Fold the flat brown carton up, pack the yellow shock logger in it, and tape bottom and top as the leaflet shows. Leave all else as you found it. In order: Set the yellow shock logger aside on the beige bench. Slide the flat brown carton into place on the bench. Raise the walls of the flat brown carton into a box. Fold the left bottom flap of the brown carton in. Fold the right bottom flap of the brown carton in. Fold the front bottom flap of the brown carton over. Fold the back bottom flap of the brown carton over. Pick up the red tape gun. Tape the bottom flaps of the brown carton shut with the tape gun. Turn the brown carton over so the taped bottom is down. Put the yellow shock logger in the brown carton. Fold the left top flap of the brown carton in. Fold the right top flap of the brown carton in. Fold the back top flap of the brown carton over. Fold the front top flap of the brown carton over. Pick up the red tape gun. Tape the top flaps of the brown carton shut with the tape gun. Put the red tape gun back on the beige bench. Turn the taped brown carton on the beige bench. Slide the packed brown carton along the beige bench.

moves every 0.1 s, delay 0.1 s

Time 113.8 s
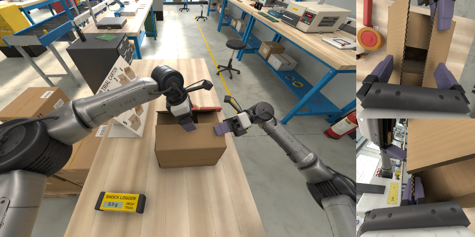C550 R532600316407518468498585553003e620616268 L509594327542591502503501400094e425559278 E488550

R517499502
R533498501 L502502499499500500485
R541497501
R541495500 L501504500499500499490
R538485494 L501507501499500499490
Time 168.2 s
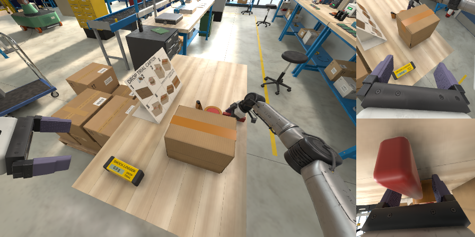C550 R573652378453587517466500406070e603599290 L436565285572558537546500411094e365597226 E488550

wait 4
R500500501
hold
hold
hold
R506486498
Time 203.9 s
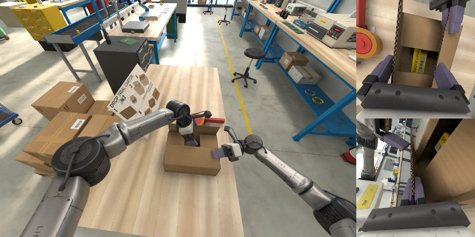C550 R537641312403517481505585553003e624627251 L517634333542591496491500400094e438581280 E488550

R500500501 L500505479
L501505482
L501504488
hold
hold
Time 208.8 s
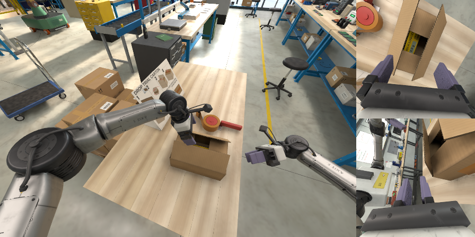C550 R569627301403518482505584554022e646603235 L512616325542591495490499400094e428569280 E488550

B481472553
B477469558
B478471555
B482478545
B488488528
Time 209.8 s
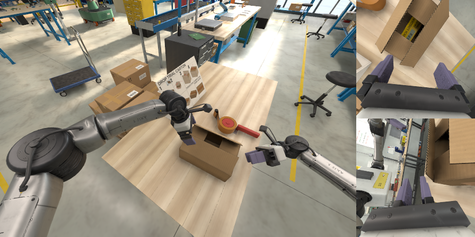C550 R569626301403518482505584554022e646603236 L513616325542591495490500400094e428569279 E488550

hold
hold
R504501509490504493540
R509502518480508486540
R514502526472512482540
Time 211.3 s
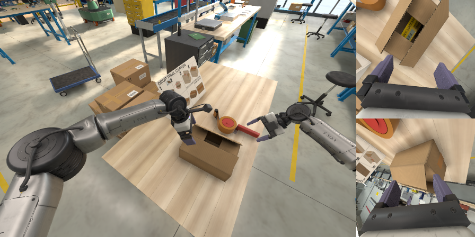C550 R588631338434575503539538416075e640595256 L513616325542591495490500400094e428569279 E488550

R518506532480538486500
R517507532483539486500
R518508531485541487500
R518510531488542488500
R518512531490540489500
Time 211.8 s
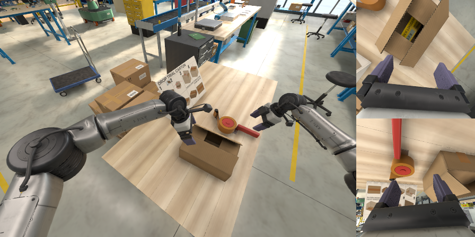C550 R599635355462591513474503403075e632594267 L513616325542591495490500400094e428569279 E488550

R514517527494526494500
R510520521498511497500
R506515511
hold
hold
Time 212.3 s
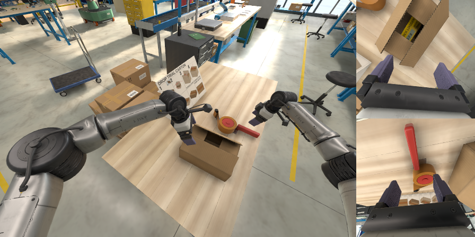C550 R604642366475595517445500416075e623596276 L513616325542591495490499400094e428569279 E488550

hold
R498516501502500504480
R497531502505500507500
R496537501505500508500
R496535501505500508500
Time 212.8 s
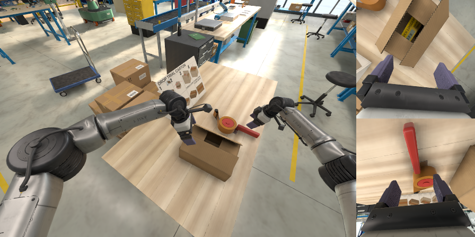C550 R604651366469593521445500416075e623599275 L513616325542591495490499400094e428569279 E488550

R497534502505500508500
R497533502505500507500
R495527503504500504500
R494519504
R493515505
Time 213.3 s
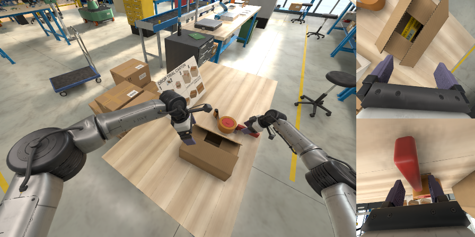C550 R601667367458587528445500416055e619609275 L513616325542591495490499400094e428569279 E488550

R493513505
R495509502
hold
R501500500
R501499501500500500460
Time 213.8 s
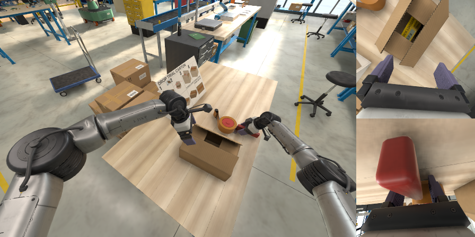C550 R599672369458587528445500416055e614611277 L513616325542591495490499400094e428569279 E488550

R500500500500500500460
R500500500500500500460
R500500500500500500460
R500500500500500500460
R500500500500500500467
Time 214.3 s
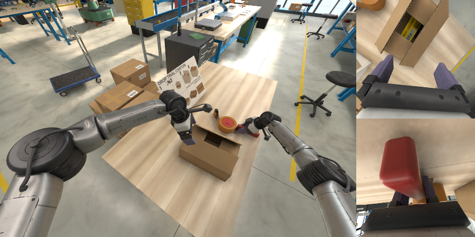C550 R599672369458587528445500416029e614611277 L513616325542591495490499400094e428569279 E488550

hold
hold
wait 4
R500490500500500500500
R500479500
R500466502
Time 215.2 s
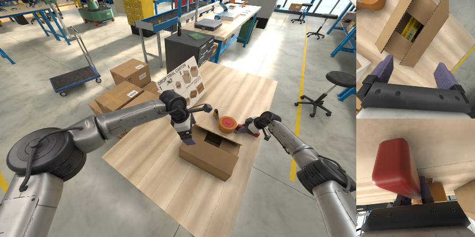C550 R599671369459587527445500416022e615611277 L513616325542591495490499400094e428569279 E488550

R501457502502498501500
R500451504509490499500
R500451505517480495500
R500455507524472491500
R500460508529468488500
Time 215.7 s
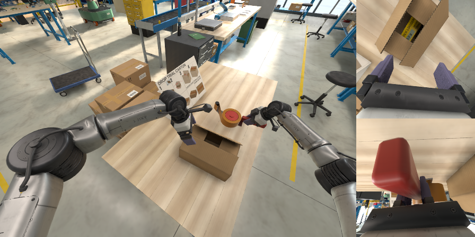C550 R599649370459585532460514410022e623602274 L513616325542591495490499400094e428569279 E488550

R500462509530467486500
R500462510531468484500
R500462512531469482500
R500462513530470481500
R500463514530471479500
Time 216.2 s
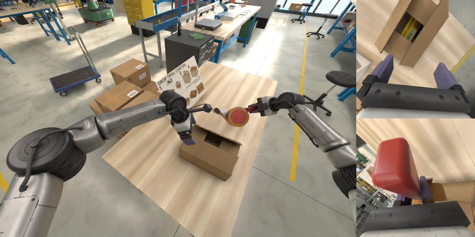C550 R599628375459575551527564428022e629597270 L513616325542591495490499400094e428569279 E488550

R500464516530472477500
R500465518530473475500
R499466520529474474500
R500467523529476472500
R500470524528478472500
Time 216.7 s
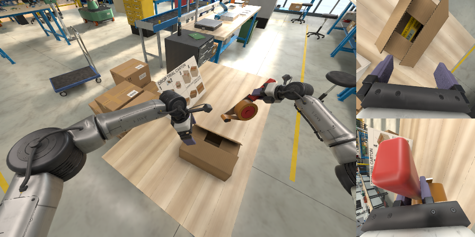C550 R599610384459561568581559495022e628594272 L513616325542591495490499400094e428569279 E488550

R500477522524483476500
R500485518517488482500
R500492510509493490500
hold
hold
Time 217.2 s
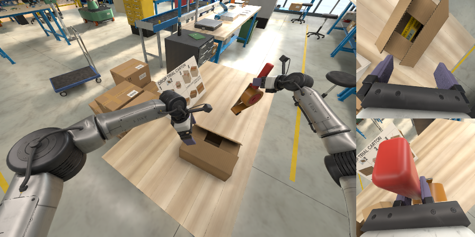C550 R599599394461549578592518535022e623593278 L513616325542591495490499400094e428569279 E488550

hold
R500499500 B501501499
B506506491
B516515476
B527526460
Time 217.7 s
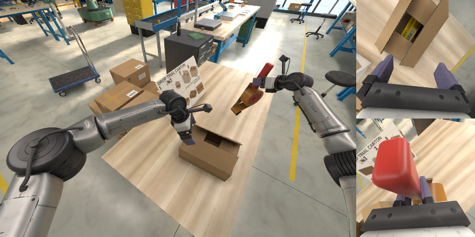C550 R599599394461549577592518536022e623593278 L513616325542591495490499400094e427569279 E488550

B534535448
B536541442
B535543441
B531541445
B523534455
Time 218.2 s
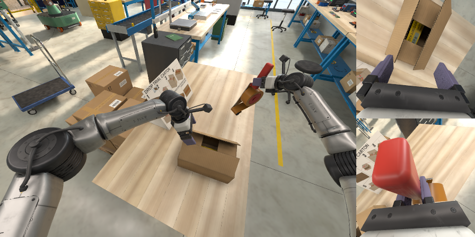C550 R599599394461549577592518536022e623593278 L512616325542591495490499400094e428569279 E488550

B514523470
B506510486
B505507490
B509517479
B516531462
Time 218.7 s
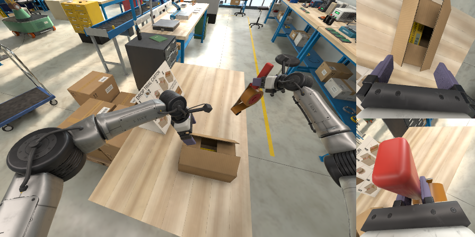C550 R599599394461549577592518536022e623593278 L513616325542591495490499400094e427569279 E488550

B522543448
B524550441
B522552440
B518549445
B513540455
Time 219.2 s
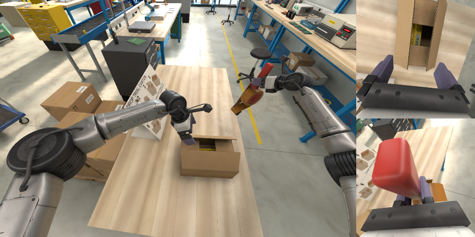C550 R599599394461549578592518536022e623593278 L513616325542591495490499400094e428569279 E488550

B507527469
B503512485
B502509490
B503518479
B507534462
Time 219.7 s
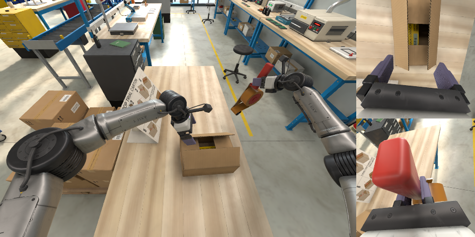C550 R599599394461549578592517536022e622593278 L513616325542591495490499400094e427569279 E488550

B509547449
B508555442
B506557440
B503552444
B501542455
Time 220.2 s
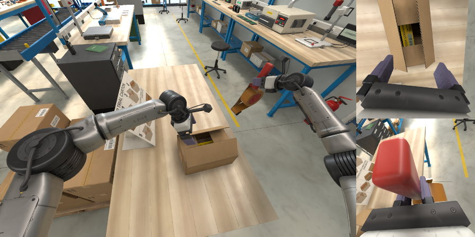C550 R599599394461549578592518535022e623593278 L513616325542591495490499400094e428569279 E488550

B499528469
B499512486
hold
hold
hold
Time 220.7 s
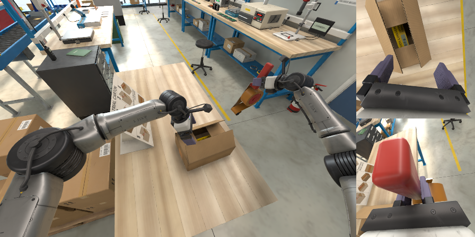C550 R599599394461549577592518536022e623593278 L513616325542591495490499400094e428569279 E488550

hold
hold
hold
hold
hold
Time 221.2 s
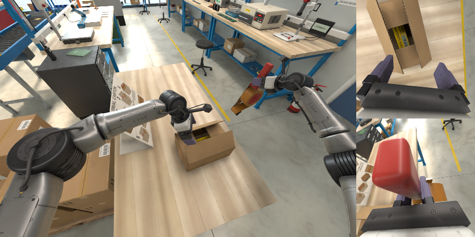C550 R599599394461549577592518536022e623593278 L513616325542591495490499400094e428569279 E488550

R500506484499500503500 L501495502501492497500
R500514467498500506500 L503491506502484494500
R501521452497500507500 L506497509502478492500
R501523446497500508500 L509506511502475490500
R501520452497500508500 L507510510501478490500
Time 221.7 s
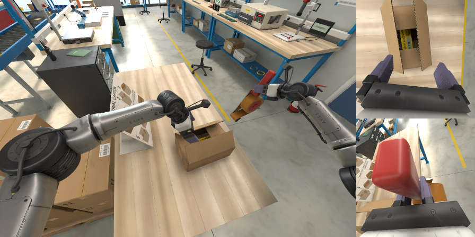C550 R599603385458548577591524535022e632595267 L513614327547588504506501400094e425568278 E488550

R500515464497499506500 L503509505501484491500
R499507482 L501505503501491495500
R500501495
hold
R501499500
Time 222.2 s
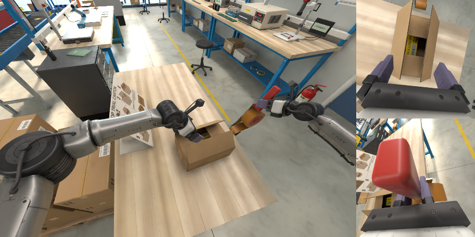C550 R599612366453547575588534534022e642592253 L516618330555581521536500407094e422570278 E488550

hold
Re502492500
Re503486501
Re503484501
Re502487501
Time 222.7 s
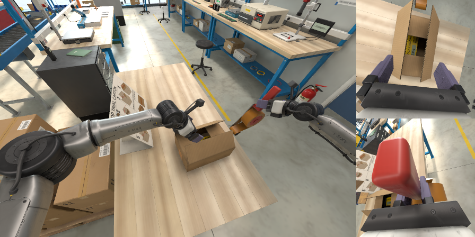C550 R599611366453547575588534534022e643589253 L516618330555581521536500407094e422570278 E488550

Re502487500
Re501489502
Re501488502
Re501487502
hold
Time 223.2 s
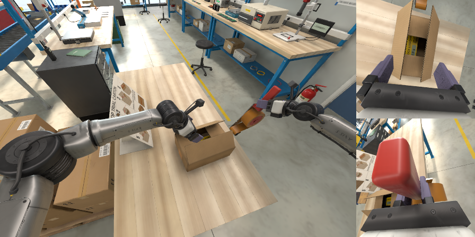C550 R599612366453547575588534534022e644582254 L516618330555581521535500406094e422570278 E488550

Re501491500
hold
Re501490500
Re500488503
hold
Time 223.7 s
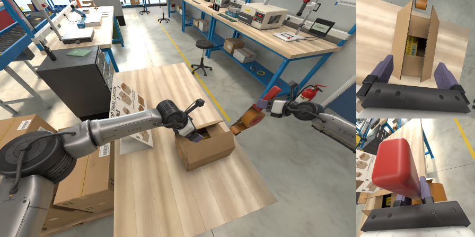C550 R599612366453547575588534534022e644577254 L516618330555581521535500406094e422570278 E488550

Re500492502
hold
hold
hold
hold
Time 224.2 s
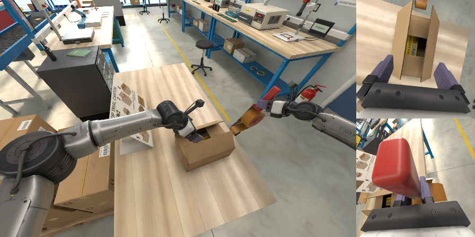C550 R599612366453547575588534534022e644574255 L516619330555581521535500406094e422571278 E488550

hold
Le498515499
Le499531499
Le499538497
Le503537497
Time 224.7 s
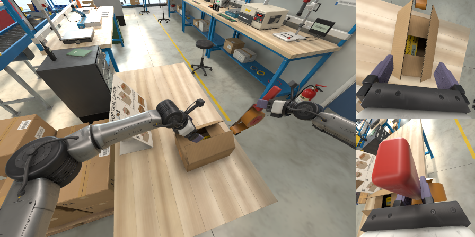C550 R599611366453547575588534534022e644574255 L516618330555581521535500406094e421576277 E488550

Le506538496
Le509537495
Le512536494
Le515536493
Le517535492
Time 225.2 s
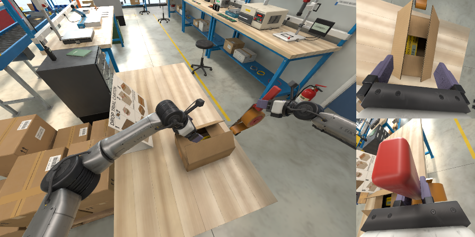C550 R599612366453547575588534534022e644574255 L516618330555581521535500406094e425596275 E488550

Le520532492
Le523531491
Le521525492
hold
L500500501
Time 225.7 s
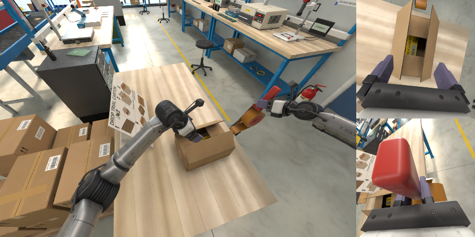C550 R599611366453547575588534534022e644574255 L516618330555581521535500406094e435613270 E488550

hold
hold
hold
L507523504
L513543507500500500489e513517492
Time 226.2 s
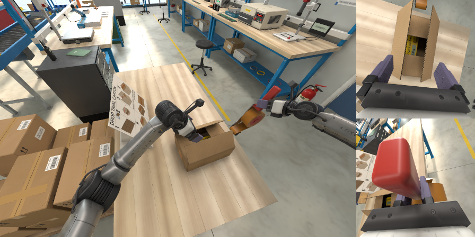C550 R599611366453547575588534534022e644574255 L516619331555581521535500406094e436614270 E488550

L511539504e511517492
L505521501500499500474e504509495
L500511501e501505497
L499509501500500500470
L499511500
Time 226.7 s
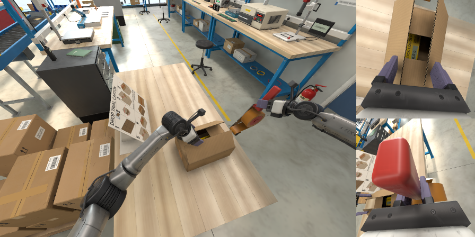C550 R599611366453547575588534534022e644574255 L519633332555581521536500407076e439620267 E488550

R500500499500501501500 L500513500500500500490
R493507498499501502500 L500515500500500500485
R487515496499500502500 L500518500500500500483
R484519495499500502500 L500525500
R484518494499500502500 L500530499
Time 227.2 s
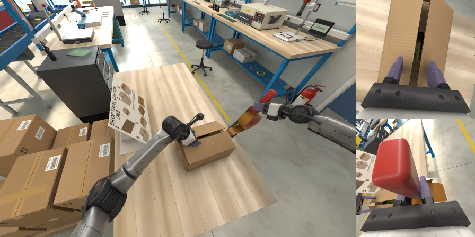C550 R595616365452547575587536533022e644575255 L519641332555581521536500407052e439623265 E488550

R485511495499500502500 L500521499
R487502496e499494503 L500510500
R489498495
R490496495
R493492497
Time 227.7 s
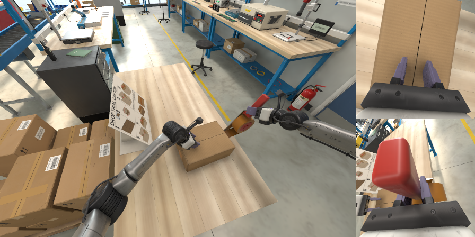C550 R588620363452547575587537533022e643574257 L519647332555581521536500407038e439625263 E488550

R495484498
R496481498
R496481498
R496481499
R496480499
